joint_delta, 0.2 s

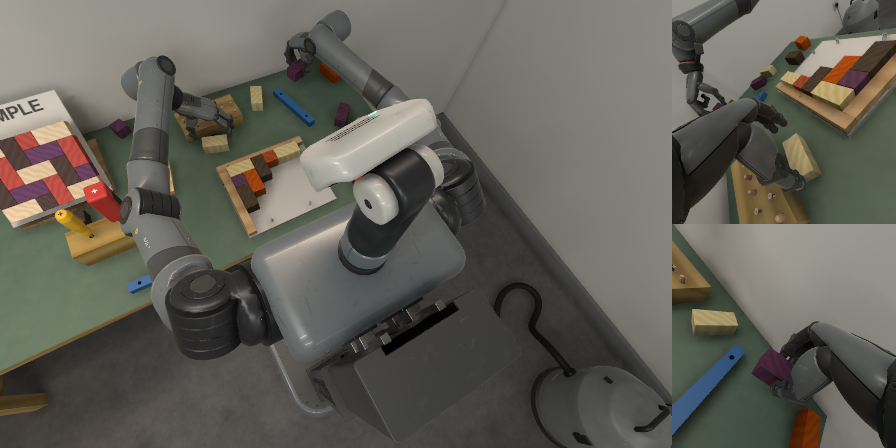R joints 47 37 -30 66 51 -58 0, 756 -262 92, 4 1 -100, 94 34 4, 31, tips 17 23 124, 26 71 125, 6 71 124, -13 41 59. L joints 58 21 -30 54 84 -90 -77, 642 75 71, -1 -5 -100, 27 96 -5, 81, tips 17 2 124, 28 -95 125, 6 -95 125, -13 -40 67. Torso joints 664. Base. Camera -43 147 905, 30 -28 -91, -49 -87 10

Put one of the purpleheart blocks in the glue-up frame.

R427531503671429445635485t501511498i499494499m500494498r500501498 L499500500501500500500499t500499500i500500500m500501500r500500500 B500500500
